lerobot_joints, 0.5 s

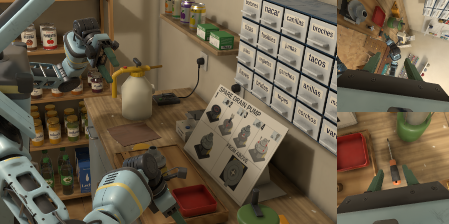R joints 48 61 -51 122 -141 81 52, 458 -327 99, 53 -10 -84, -2 -99 11, 52. L joints 67 37 -24 128 -87 79 -83, 364 82 404, 24 -84 -49, 18 -45 87, 66. Torso joints 518. Base. Camera 79 -1225 877, 32 85 -42, 94 -33 3
{"right_j1.pos": 48.3, "right_j2.pos": 60.9, "right_j3.pos": -51.4, "right_j4.pos": 122.1, "right_j5.pos": -140.8, "right_j6.pos": 81.2, "right_j7.pos": 52.1, "right_grip.pos": 47, "left_j1.pos": 67.3, "left_j2.pos": 37.0, "left_j3.pos": -24.5, "left_j4.pos": 128.0, "left_j5.pos": -87.2, "left_j6.pos": 79.4, "left_j7.pos": -83.1, "left_grip.pos": 60, "t1.pos": 517.7, "forward.pos": 0.0, "left.pos": 0.0, "turn_left.pos": 0.0}

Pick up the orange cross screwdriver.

{"right_j1.pos": 47.1, "right_j2.pos": 59.2, "right_j3.pos": -52.3, "right_j4.pos": 118.5, "right_j5.pos": -143.1, "right_j6.pos": 78.2, "right_j7.pos": 51.1, "right_grip.pos": 47, "left_j1.pos": 75.5, "left_j2.pos": 31.4, "left_j3.pos": -35.4, "left_j4.pos": 126.2, "left_j5.pos": -95.5, "left_j6.pos": 84.4, "left_j7.pos": -103.8, "left_grip.pos": 60, "t1.pos": 517.8, "forward.pos": 0.0, "left.pos": 0.0, "turn_left.pos": 0.0}
